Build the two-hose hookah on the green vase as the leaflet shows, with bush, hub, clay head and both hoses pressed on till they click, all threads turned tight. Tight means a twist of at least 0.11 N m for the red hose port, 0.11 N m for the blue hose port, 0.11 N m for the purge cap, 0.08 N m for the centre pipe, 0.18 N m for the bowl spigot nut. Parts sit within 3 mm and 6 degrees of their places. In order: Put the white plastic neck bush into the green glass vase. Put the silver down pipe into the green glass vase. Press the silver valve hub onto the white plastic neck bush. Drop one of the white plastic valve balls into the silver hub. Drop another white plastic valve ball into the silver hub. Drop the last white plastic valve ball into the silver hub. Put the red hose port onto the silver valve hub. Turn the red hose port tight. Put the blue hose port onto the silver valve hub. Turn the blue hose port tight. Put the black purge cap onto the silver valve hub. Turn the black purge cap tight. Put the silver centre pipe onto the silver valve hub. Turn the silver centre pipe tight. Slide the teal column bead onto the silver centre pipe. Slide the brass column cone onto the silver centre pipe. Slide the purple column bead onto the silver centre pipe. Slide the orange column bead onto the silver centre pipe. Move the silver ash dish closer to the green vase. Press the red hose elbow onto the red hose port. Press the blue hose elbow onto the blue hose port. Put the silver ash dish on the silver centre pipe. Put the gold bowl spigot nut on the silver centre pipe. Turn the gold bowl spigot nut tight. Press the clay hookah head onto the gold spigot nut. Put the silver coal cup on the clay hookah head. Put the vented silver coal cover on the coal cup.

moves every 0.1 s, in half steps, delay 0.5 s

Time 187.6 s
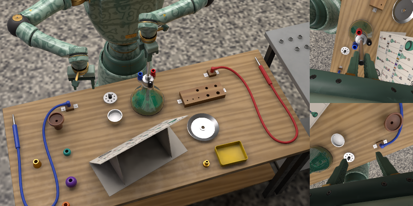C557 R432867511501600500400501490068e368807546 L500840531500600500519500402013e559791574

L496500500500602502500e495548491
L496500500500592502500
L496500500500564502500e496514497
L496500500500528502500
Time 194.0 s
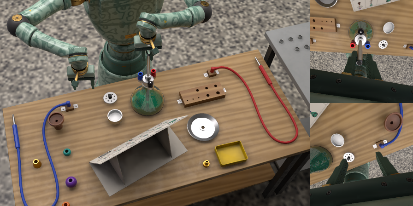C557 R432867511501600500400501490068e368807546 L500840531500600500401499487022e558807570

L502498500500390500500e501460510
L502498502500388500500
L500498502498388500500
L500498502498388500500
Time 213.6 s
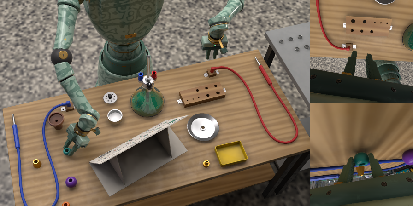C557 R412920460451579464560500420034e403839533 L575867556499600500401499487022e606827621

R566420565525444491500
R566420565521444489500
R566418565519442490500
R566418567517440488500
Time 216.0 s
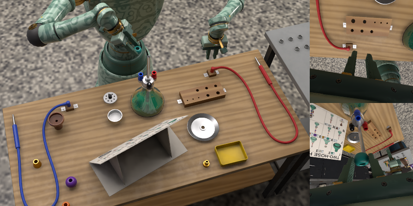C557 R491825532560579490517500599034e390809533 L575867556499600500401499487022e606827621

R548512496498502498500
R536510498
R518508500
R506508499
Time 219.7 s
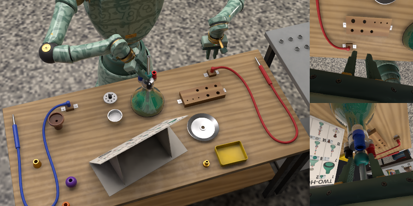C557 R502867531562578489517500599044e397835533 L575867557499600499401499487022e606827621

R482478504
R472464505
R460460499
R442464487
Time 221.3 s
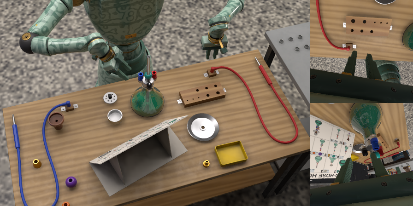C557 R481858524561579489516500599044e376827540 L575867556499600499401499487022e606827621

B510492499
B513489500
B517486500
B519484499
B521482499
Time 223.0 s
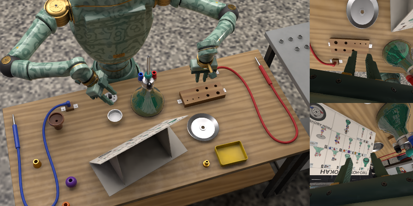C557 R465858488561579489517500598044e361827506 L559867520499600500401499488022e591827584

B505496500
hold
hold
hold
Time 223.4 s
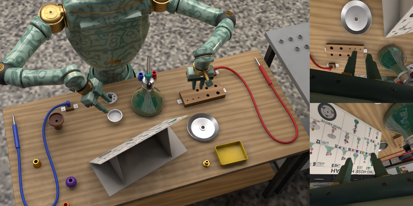C557 R461858480561579489518500598044e357827498 L555867511499600500401499488022e587827575

hold
R487508496504508503516
R470516490509518507500
R447530479514534512500
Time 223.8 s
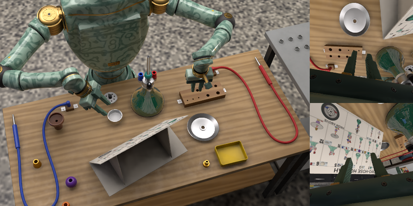C557 R460858479561579489518501598044e356827496 L555867510499600499401499488022e587827574

R423546470519552520500
R404560462519566524500
R393564458517574524500
R387566456513580522500
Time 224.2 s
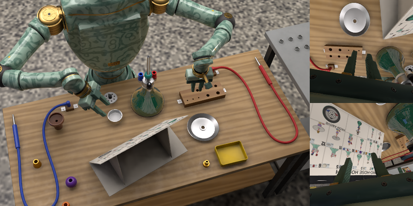C557 R457860477558581488524498597060e355827497 L555867510499600499401499488022e587827574

R387564454505582520500
R387566454498584518500
R387564456494584517500
R387564456486584514500
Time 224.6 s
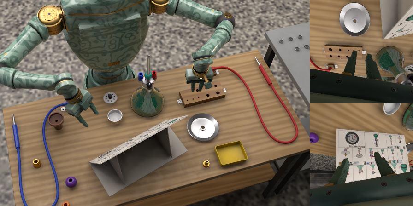C557 R438872469535591478567492574060e348826501 L555867510499600499401499488022e587827574

R387566456479582511500
R392566458475578509500
R396566459471572508500
R408566464469562506500e508526501
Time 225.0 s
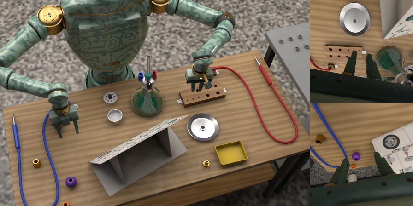C557 R413887459504594466598502520060e344828506 L555867510499600499401499488022e587827574

R426562474470550504500
R453548484478530503500
R479532493490514501500
R494516497496506501500
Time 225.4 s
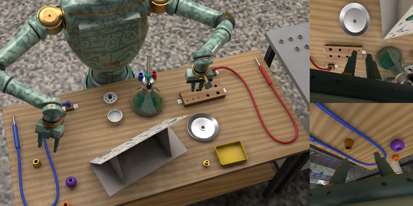C557 R389902449475587457591507460060e343833508 L555867510499600499401499488022e587827574

R498504500
hold
hold
R500514502
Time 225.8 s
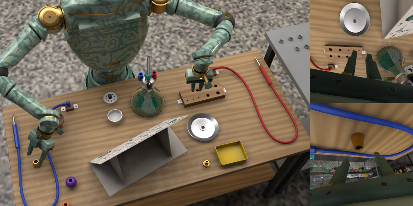C557 R378913444461579453578500437060e345838508 L555867510499600499401499488022e587827574

R500528502
R502536502
R502538502500498500500
R500526502
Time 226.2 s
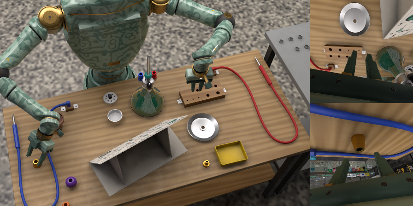C557 R378914444461579453577500436060e346838508 L555867510499600499401499488022e587827574

R500514502
hold
R500500500500500500460
R500498500500500500460
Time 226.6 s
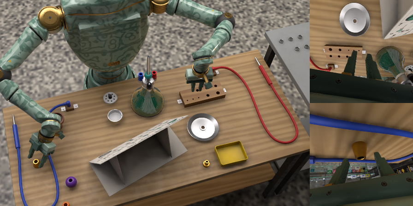C557 R378921444461579452577500437060e348842507 L555867510499600499401499488022e587827574

R500498502500500500460
R500498502498500500490
R500496500500500500490
R500486502502498500490
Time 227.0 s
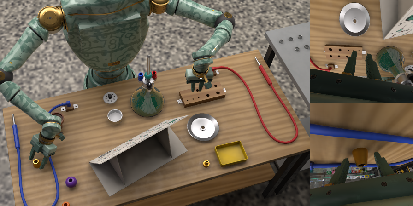C557 R378923445461579452578500437045e348843507 L555867510499600499401499488022e587827574

R507472505506492501500
R522454517514480502500
R540438529522470501500
R558428541529462502500
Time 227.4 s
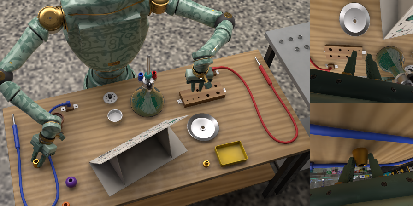C557 R378923445461579452578500437032e348843507 L555867510499600500401499488022e587827574

R571424549531456502500
R580422554530452500500
R580424558528450498500e504464485
R583426560526450499500
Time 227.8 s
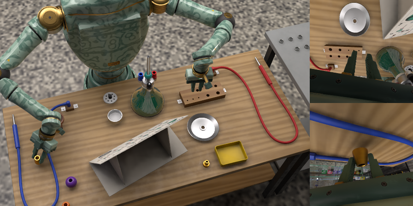C557 R383914448467583455586507449032e345837508 L555867510499600500401499488022e587827574

R585426559526450497500
R587426561524450495500
R585428561519450493500
R585428561517448492500
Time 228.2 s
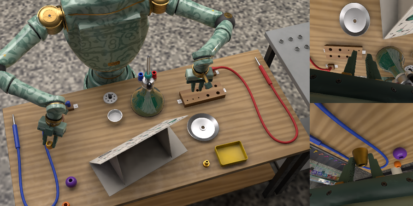C557 R399897460481592464598514486032e344830506 L555867510499600500401499488022e587827574

R587428561517448490500
R587426561515448488500
R587424561510446487500
R587426561508448485500
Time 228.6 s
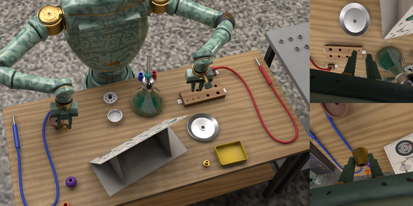C557 R418881474496597475596510525032e349824501 L555867510499600500401499488022e587827574

R587426563508448485500
R587426561506448483500
R587424561504448481500
R587422563501448480500
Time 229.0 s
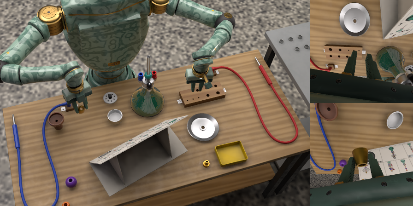C557 R436864487512598486579499562032e357818494 L555867510499600500401499488022e587827574

R587422563499448478500
R587424563497450476500
R587424563497450474500
R589430563494450473500
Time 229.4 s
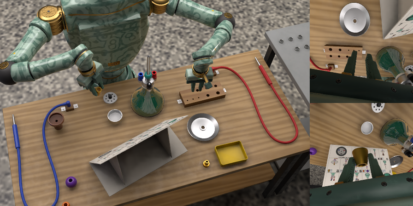C557 R455848500526596498548489587032e371813488 L555867510499600500401499488022e587827574

R593440562490448469500
R590462557490452469500
R581484548490460473500
R559500531491472479500
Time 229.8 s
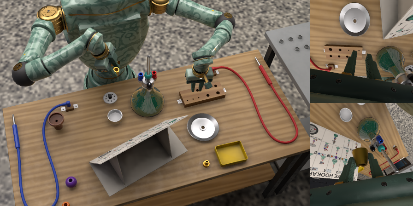C557 R473832514541591509509486599032e388809484 L555867510499600500401499488022e587827574

R535508518496484486500
R515506508499494492500
hold
hold
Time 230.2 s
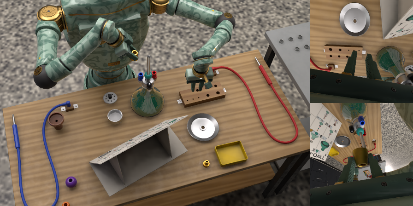C557 R492823526554582519472496596032e408814484 L555867510499600500401499488022e587827574

R509502507
R520506512
R526508515
R528508514
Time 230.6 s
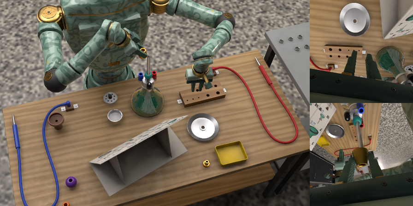C557 R497824528558579522465500594032e412819485 L555867510499600499401499488022e587827574

R517508510
R504508503
R498508500
R498508500498498500500
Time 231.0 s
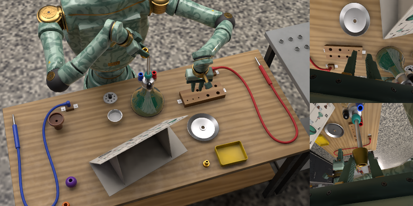C557 R501826530558579522465500594032e416819486 L555867510499600500401499488022e587827574

R500508502
R500508502500500500500
R498508500
R498506500
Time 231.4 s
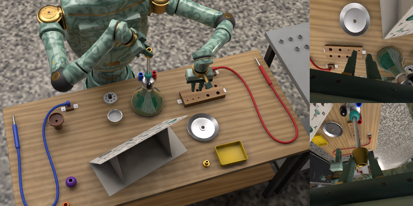C557 R503828531558579522465500594032e418821487 L555867510499600499401499488022e587827574

R500506502
R500504502
hold
hold
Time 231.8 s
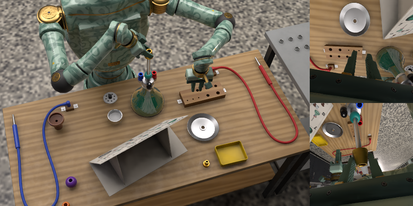C557 R503830531558579522464500593032e417822487 L555867510499600499401499488022e587827574

hold
R500510502
R498522502
R498540502
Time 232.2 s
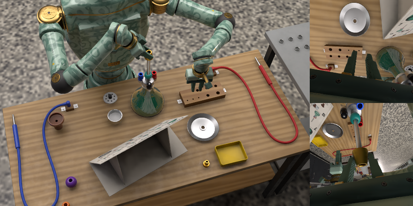C557 R503831531558579522464500593032e417823487 L555867510499600500401499488022e587827574

R500554502
R500560502e493558511
R498560502e492560513
R498560502
R500556502
